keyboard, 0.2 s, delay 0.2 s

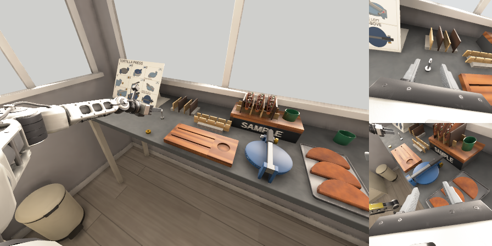R 470 242 235, -44 61 66, 83 0 56, 60. L -160 348 653, 53 45 72, 81 0 -59, 51. Base. Head 24 34. Camera 438, 0 56 83, 100 0 0

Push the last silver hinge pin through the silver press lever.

L> d2 f6 w3
